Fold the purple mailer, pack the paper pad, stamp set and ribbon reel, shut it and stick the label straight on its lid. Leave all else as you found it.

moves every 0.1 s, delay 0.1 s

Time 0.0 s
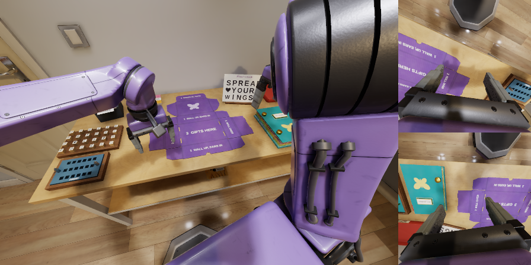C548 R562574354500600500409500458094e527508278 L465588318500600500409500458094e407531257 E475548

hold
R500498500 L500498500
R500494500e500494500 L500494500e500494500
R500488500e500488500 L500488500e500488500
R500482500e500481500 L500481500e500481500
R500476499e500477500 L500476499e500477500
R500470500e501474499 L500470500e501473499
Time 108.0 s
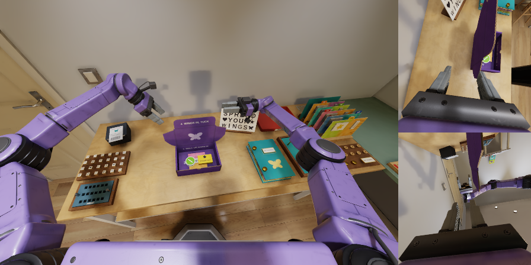C550 R529604377401500489511498401026e590588300 L455613369553585505509499400061e389570291 E500550

hold
R499500500
R499500500
L500499500
hold
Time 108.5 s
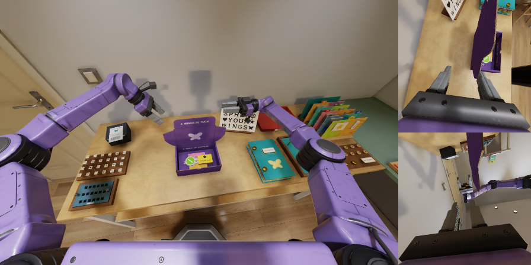C550 R529604377401500490510498401026e590588300 L455613369553585505510500400061e389570291 E500550

hold
hold
hold
B496500501
B485500504
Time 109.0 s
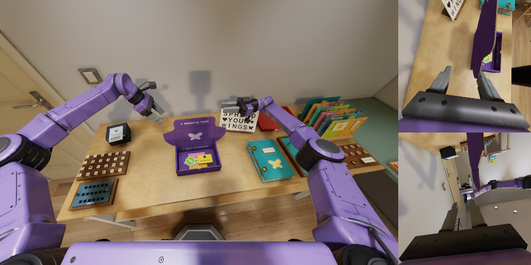C550 R529604377401500490510498401026e590588300 L455613369553585505510500400061e389570291 E500550

B472500507
B467500509
B475500507
hold
hold
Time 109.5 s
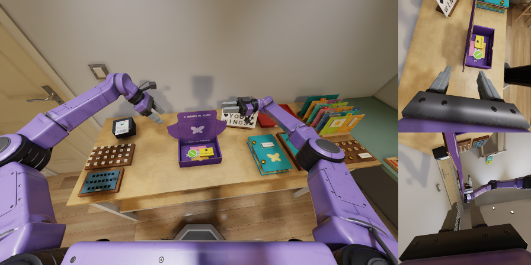C549 R529603378401500490510499401026e590588304 L455612370553585506510501400061e390570295 E500550

hold
hold
hold
hold
hold
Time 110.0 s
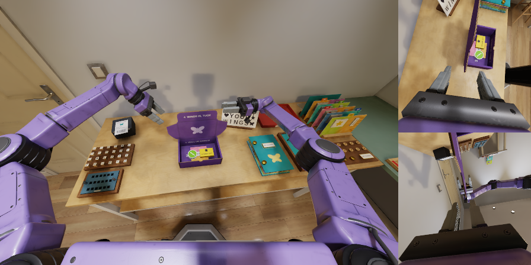C550 R529604377401500489511498401026e590588301 L455613369553585505510500400061e389570291 E500550

hold
hold
R500500500
L500499498
hold
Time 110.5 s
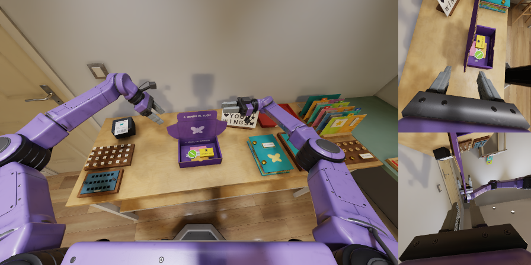C550 R529604377401500489511498401026e590588300 L455613369553585505510500400061e389570291 E500550

R500504499 L500504499500500500465
R501513499 L500514499
R501519498 L500520497
R501519497 L499520497
R500514497 L499514497
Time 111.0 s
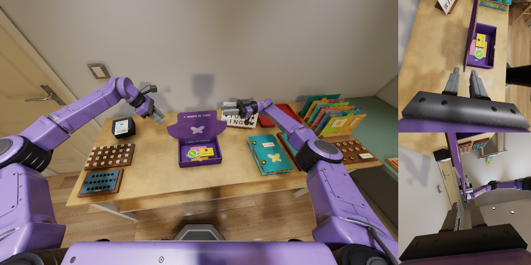C550 R529608376401500490510498401026e590589300 L455617368553585505510500400026e389571291 E500550

R499508498
hold
R500501500
hold
hold
hold
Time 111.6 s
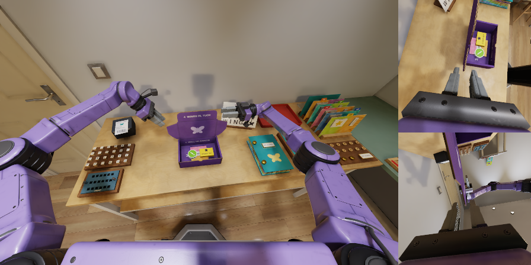C550 R529611376401500490510498401026e589591300 L455620368553585505510500400026e388572290 E500550

hold
R501499500 L501499499
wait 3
R491500498 L508514501500499500500
R481501497501500500500 L516527501
R473501496 L521535501
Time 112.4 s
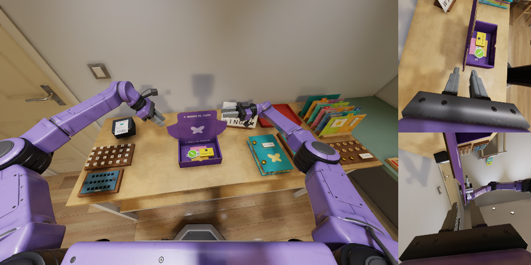C550 R529611376401500490510498401026e589591300 L455620368553585505510500400026e388573290 E500550

R472501497 L518531502500499500500
R480500498 L511520501
hold
R498499499
hold
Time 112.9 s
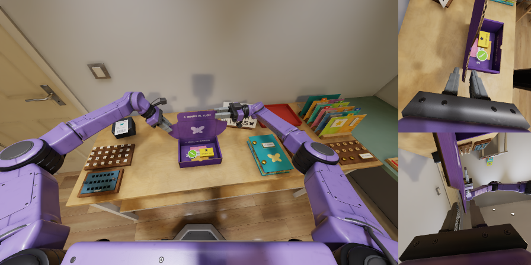C550 R519611375401500489511499401026e589592300 L462632368553585505511499401026e392577293 E500550

hold
hold
hold
R500500500500500500474 L500500500500500500474
hold
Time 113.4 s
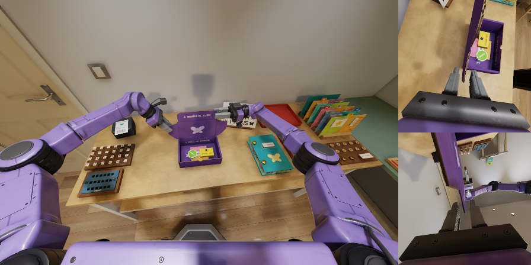C550 R519611375401500490510499401024e589592300 L462632368553585506511499401025e391577293 E500550

hold
hold
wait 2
R500501496511500501500
R501502490530500504500
R501505485548500506500
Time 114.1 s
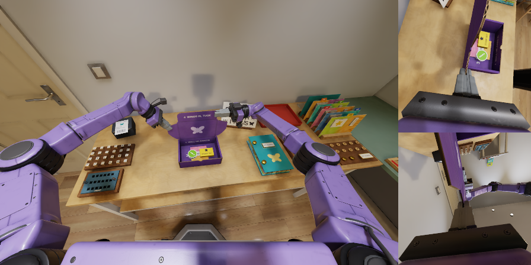C550 R519611374401500490510505401002e589592300 L462632368553585505511500401002e392577293 E500550

R502508482558499507500 L501500500
R502512483562499507500
R501515485564499507500
R501518488565500507500
R501520491565500507500
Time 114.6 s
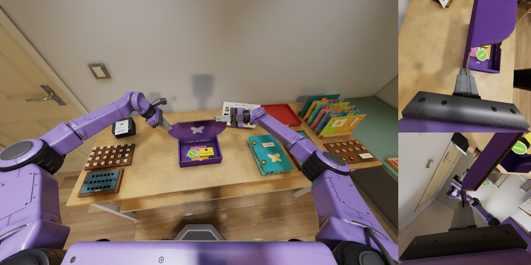C550 R520615367401500490506579439002e596596295 L462632368553585506511500401002e391577293 E500550

R500521494565500507500
R499521498564500507500
R499520502562500507500
R498518505559500506500
R498514505547500505500
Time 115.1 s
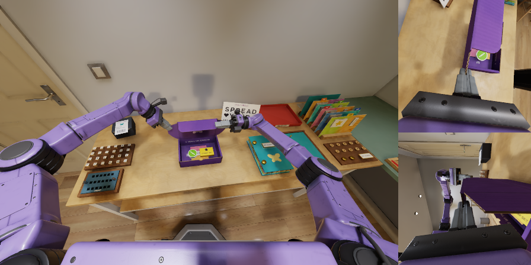C550 R520624366401500489496596528002e595603292 L462632368552585506511500401002e391577293 E500550

R498508504531501503500
R498500500505500500500
R499492496477500497500
R500485494455500495500
R500481495443500494500
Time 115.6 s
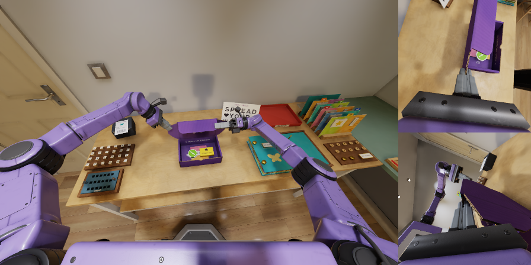C550 R520625366401500489495590544002e592604293 L462632368553585506511500401002e391577293 E500550

R500480498439500493500
R499479501437500493500
R498480505438500493500
R498483508441500493500
R498487508453500495500
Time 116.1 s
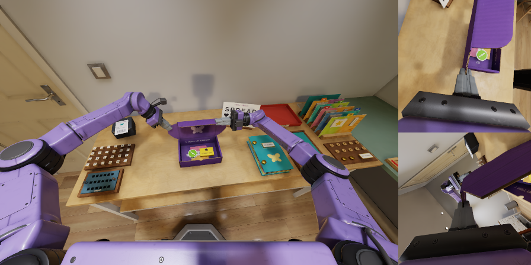C550 R520617366401500489504593464002e597599293 L462632368553585506511500401002e391577293 E500550

R498493505472500497500
hold
hold
hold
R500500500497500500524
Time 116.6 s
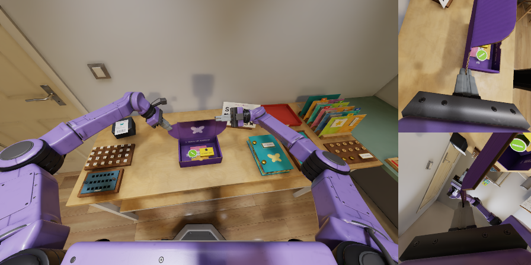C550 R520614368401500490508570429002e596596295 L462632368553585506511500401002e391577293 E500550

R503499501495500499500
R518498504501500498500
R532498506512499497500
R535500507528498495500
R527501506540496492500
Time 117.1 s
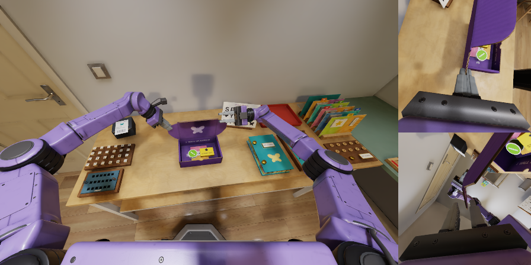C550 R526613370401503489510573433026e597595295 L462632368553585506511500401002e392577293 E500550

R518501505547494489500
R515500506549492487500
R514500506548489486500
R514501507547486485500
R513500507546483484500
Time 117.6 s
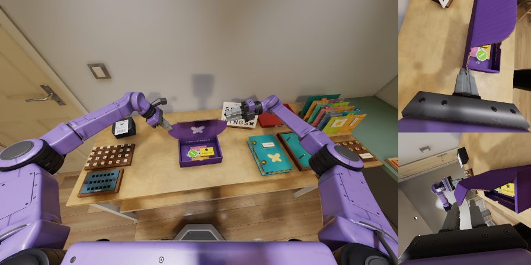C550 R535614372405528489529596496026e599589295 L462632368553585506511500401002e391577293 E500550

R512500507546481483500
R512499507544479483500
R513500508542476482500
R512502508540473482500
R510506508538470482500
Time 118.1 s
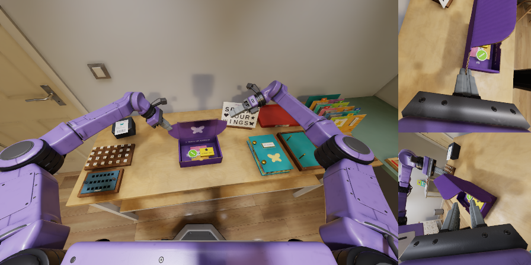C550 R540614375420559491540565564026e599580297 L462632368553585506511500401002e391577293 E500550

R505511506536467483500
R500514503534465484500
R497516501533463486500
R494517500530463487500
R490522499521473491500
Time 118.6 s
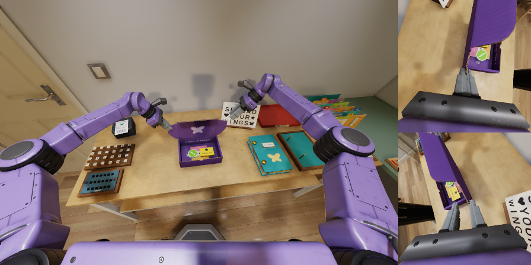C550 R542619377441581493507514599026e595574300 L462632368553585506511500401002e392577293 E500550

R485526498
R482530497
R482528497
R488520498
R494510499
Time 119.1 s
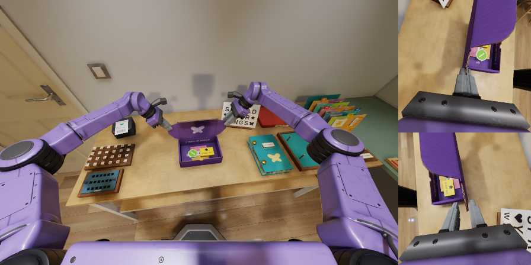C550 R535630376448585494489500599026e593577301 L462632368553585506511500401002e391577293 E500550

hold
hold
hold
R500499500500500500474
hold
hold
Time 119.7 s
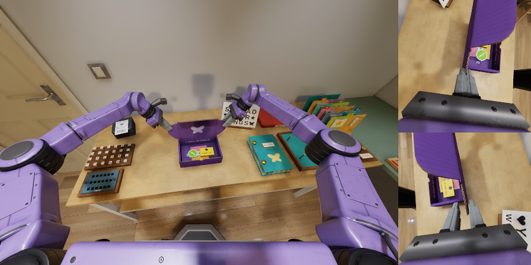C550 R534632376447585494489501599009e592578301 L462632368553585506511500401002e392577293 E500550

hold
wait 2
R500500497500507500500 L501500498500493500500
R499500493500520500500 L503500493500479500500
R499500488500533500500 L505500489500467500500
R497500485501540500500 L506500486500460500500
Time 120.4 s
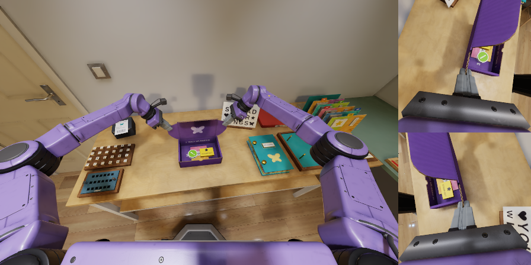C550 R534632375447585501502501600002e595578299 L462632367551585513524500403002e390577291 E500550

R496500484501542500500 L508500486501459500500
R494501485502542501500 L509501487501459500500
R493501485503541501500e517497486 L511502487503459500500e497499496
R492502484504541502500e514499487 L512502486504459499500
R491503484505540503500e508502492 L513503486505459499500
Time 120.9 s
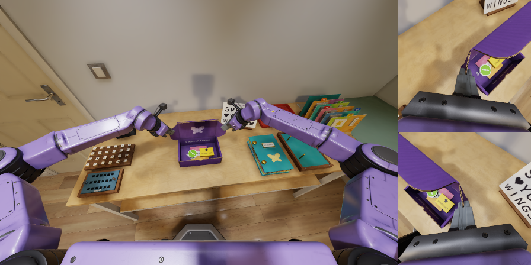C550 R532632369458584534561498580002e611579288 L466632362534584543576502435002e383575285 E500550

R490504484506540504500e503504497 L514504487506460498500
R489505485508539505500e495507504 L514505488509461497500
R489507485511538507500e491511507 L515507488512462495500
R489509485514537509500e487515510 L515509487515462494500
R489510484515537510500e480517515 L515510486517463493500
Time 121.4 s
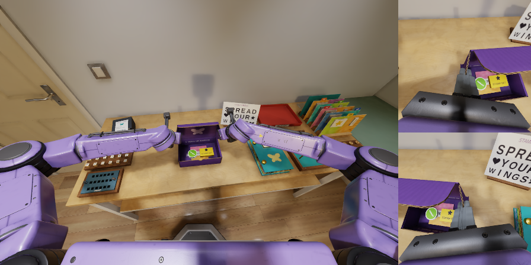C550 R528633362480577560593496536002e611580287 L471633356507577564599504484002e389577291 E500550

R492512484517530510500e481518513 L513512485519470494500
R496514483520518508500e490521504 L509514484521483497500
R500517483523507505500e498523496 L505517483524493500500
R502519483524501504500 L502518482524499502500
R502520485525500503500 L502519484525500503500
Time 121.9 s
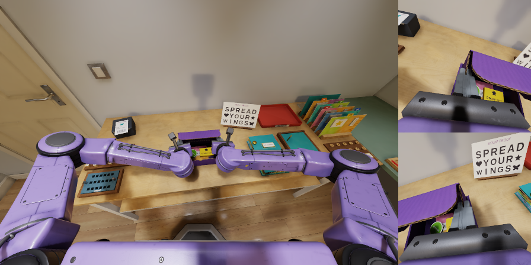C550 R525639354498552585600505500002e606588290 L476639349484552584598495521002e405579301 E500550

R502521487525500503500 L501520487525500503500
R502518491520500502500 L501517491520500502500
R501511494512500501500 L501511494512500501500
hold
hold
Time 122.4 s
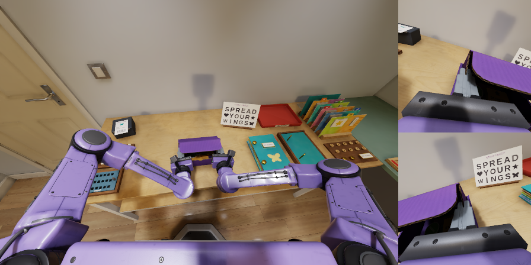C550 R526645350496524597600508502002e604598288 L476645344484524596598492519002e418582306 E500550

hold
L499499501500503503511
L498499499499505505500
L500495487499506505500
L498494476498504503500
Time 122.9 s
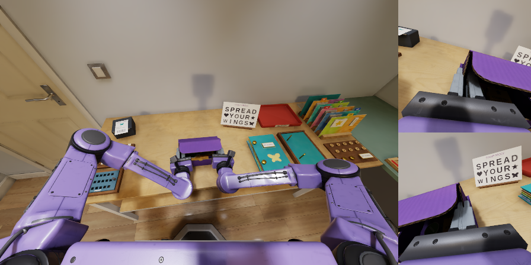C550 R526645350496525597600508502002e604598288 L476645344486524596599495515013e418582306 E500550

L483498483492503502500
L463505501485502501500
L445510517479502500500
L442511521475502498500
L455506522469502496500e434487451
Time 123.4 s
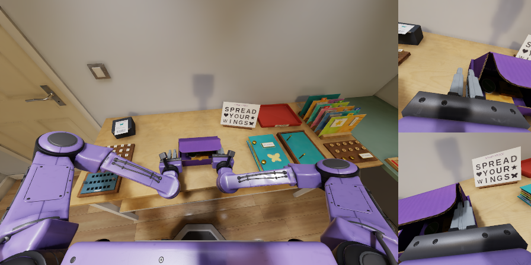C550 R526645350497525597600507501002e604598288 L463646343490541591599500511013e403578300 E500550

L473499522463502494500e454485461
Re500500500 L486492523459503492500e475481475
L491490522457503491500e490479489
L499488522458504487500e502483501
L508487522461506481500e509492509
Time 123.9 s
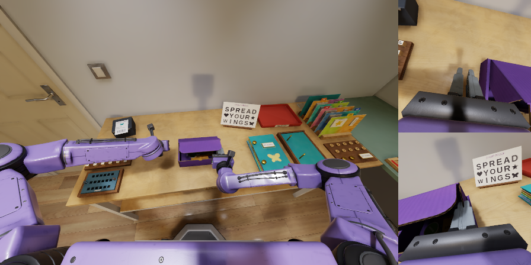C550 R526646350496525597600508502002e604598289 L452646353497583555600498509013e384572286 E500550

L525487523466508473500e513506514
L539486525472509465500
L552493523481506465500
R500501500 L559502519490502471500
L564510513498499479500
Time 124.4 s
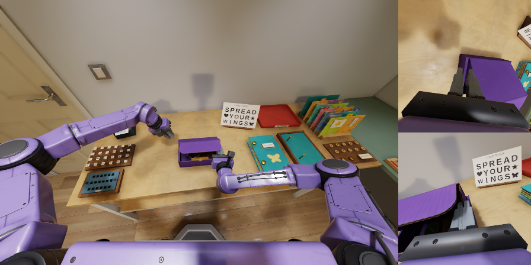C550 R526647350496525597600508502002e604598288 L466641363539591514591460506013e390574291 E500550

L565515509501497484500
L553514505502497488500
L532510502
hold
hold
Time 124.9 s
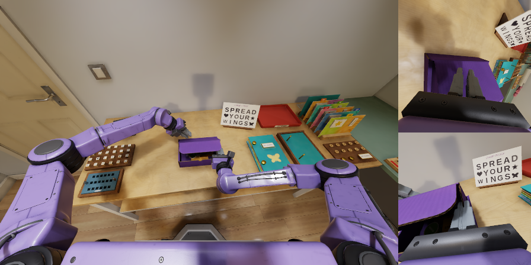C550 R526647350496524597600508502002e604598288 L487645367556582516582443508013e400583298 E500550

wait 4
L500501499
hold
hold
hold
R502500501500497498511 L501500500
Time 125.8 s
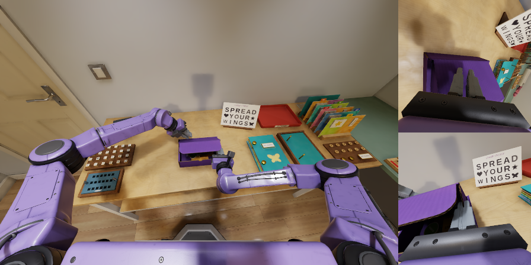C550 R526647350496524597600508502002e604598289 L487646367556581516581443508013e400584298 E500550

R504499499500495496500
R505496487501495495500
R503491472499496496500e514498490
R495487458490497496500
R486481453481497496500
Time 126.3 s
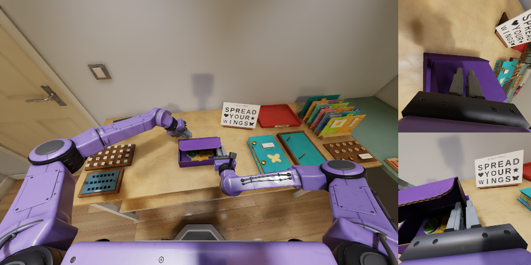C550 R527645346493525597600503507013e607597286 L487646367556582516582443508013e400584298 E500550

R475475460476497496500
R468472470475498496500
R465470480476499497500
R466471487477500497500
R471478495477500497500
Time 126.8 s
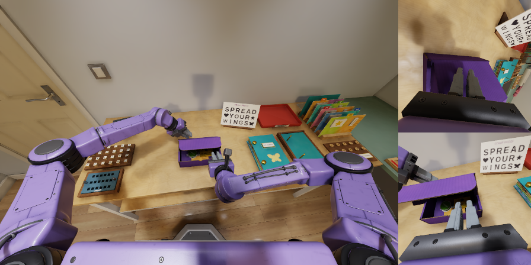C550 R517635331491553584599500510013e604590292 L487645367556582516582443508013e400583298 E500550

R477487502478500497500 L500501500
R485495504484500499500
hold
R498500501
hold
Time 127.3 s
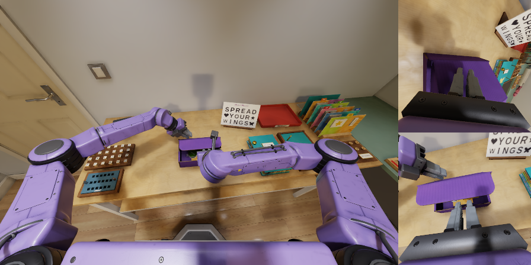C550 R508629330493574566600500510013e596586298 L487645367556581516581443508013e400583298 E500550

hold
R498499508
R497501514
R497510511502501500500 L500501498500501500500
R499522503504501500500 L500501497
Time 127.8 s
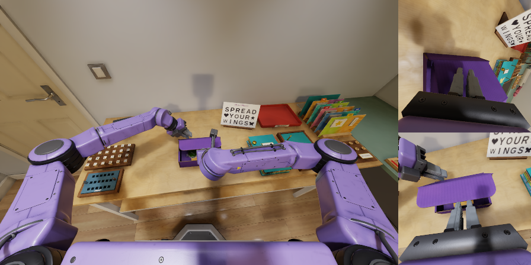C550 R507629332493574567600500510013e595586298 L487645367556581516581443508013e400583298 E500550

R499532501507500500500e498518497 L500503495
R499536506508500501500e499522495 L500503495
R499535511509500501500e498524494 L500504495
R499533513508500501500 L500505495
R499530509508500501500 L501507495
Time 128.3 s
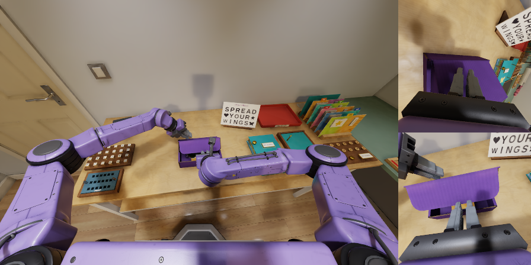C550 R507641335493568573600500509013e594593297 L487645366556581516581443508013e399583298 E500550

R499528504508500501500 L501508495
R500524500508500501500 L501509495
R500520499507500500500 L500508496
L500507497
R500506500
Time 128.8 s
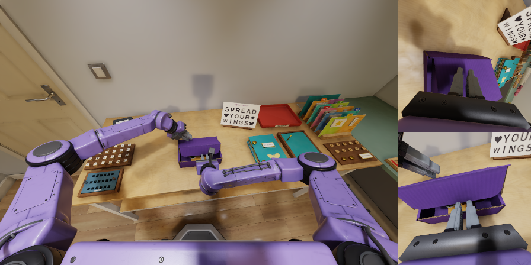C550 R507652337493559581600500509013e592600296 L487647364556581516581442508012e399584297 E500550

L500504499
hold
hold
L500506498
L500508496
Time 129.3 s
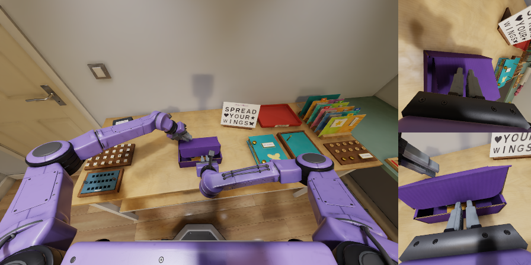C550 R507654337493557582600500509013e592601295 L487648363556581516581442508012e398584297 E500550

R500500500 L500511495
R501499498 L500511496
R501498492 L500513496
R502496487 L500513497
R502494481 L500514498
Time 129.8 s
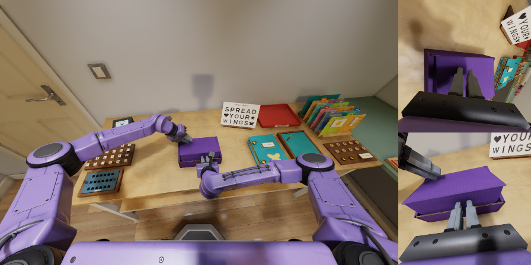C550 R507653335493557581600500509013e592601296 L487651362556581516581442508012e398586297 E500550

R503493477 L500513498
R503493476 L500511498
R502494478 L500508497500499500500
R501496486 L500506497
hold
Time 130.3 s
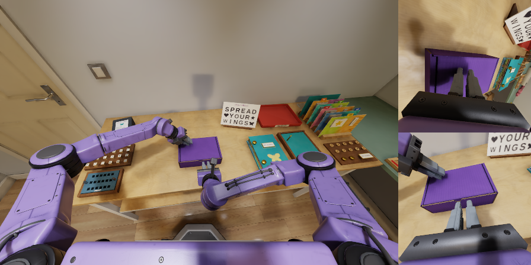C550 R508650325493557582600500509013e592599296 L487654361556581516581442508012e398587296 E500550

hold
hold
hold
L501495499
R502500500499500500500 L499486499500501502500
R514499498495500500500 L489474500503504506500
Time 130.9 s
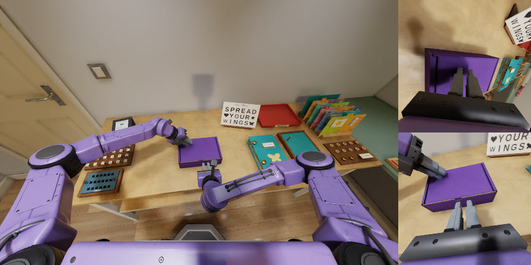C550 R508650324493558581600500509013e592599296 L487654360556581516581442509013e398587296 E500550

R528498497489501500500 L475468501507507513500
R539497495485502500500 L456477502512511521500
R542497495484502500500e545488471 L442491503515514527500
R542497494483502499500 L432504505517516531500
R541497495483502499500 L428508507517517532500
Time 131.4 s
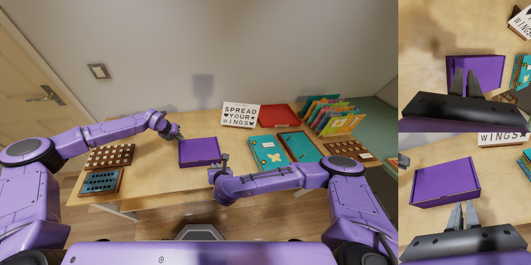C550 R521649323494571570600501507013e604595289 L472645361537590522593465490013e393577294 E500550

R541497495483502499500 L427510507518517533500
R542497495484502499500 L427509507518517533500
R542497494484502499500 L429508506518518534500
R542496494483502499500 L429507507518518534500
R541496494483502499500 L430506507518517534500
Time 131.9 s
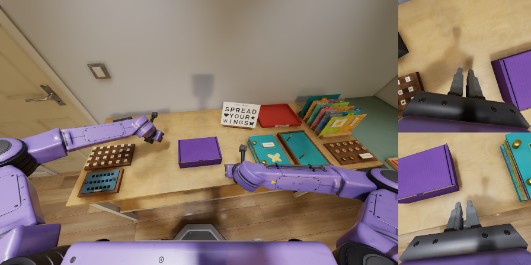C550 R539648320497586551600501504013e620588275 L441649364501590543591517463013e385569287 E500550

R541496494483502499500 L430506507518517533500
R541496494483502499500 L431505507518517533500
R542496494483502499500 L431505507518517533500
R541495494483502499500 L432504507519517533500e483513476
R540496494484502499500 L433504507519517533500e483517475
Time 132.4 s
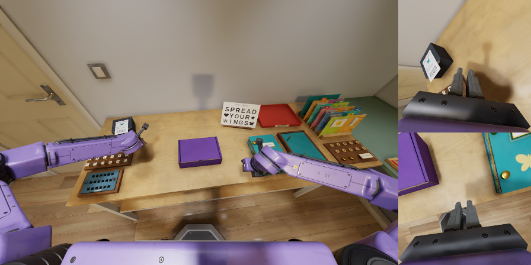C550 R557646317499596528600501501013e628580261 L412651368475569568559566454013e378568279 E500550

R533496495486501499500 L436503506518517532500
R525497496490501499500 L441503505516516529500
R517498497493501499500 L455502503512512523500
R513498498495501499500 L470502502508508516500
R508499498496500500500 L485500501505504508500
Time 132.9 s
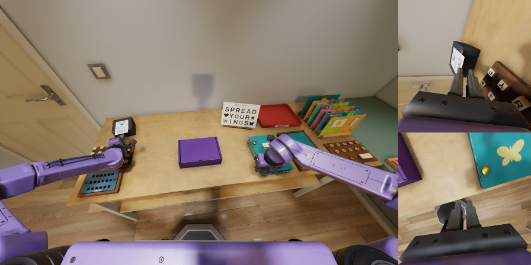C550 R569644316500599511600500499013e631577254 L387653370471538588516592465013e373574269 E500550

R505500499498500500500
hold
R500500500
hold
hold
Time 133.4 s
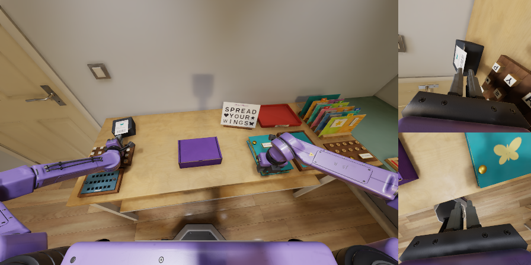C550 R571644315500600509600500499013e631577253 L384653371471534589511594468013e372575268 E500550

hold
hold
L500499501
hold
hold
L500500500
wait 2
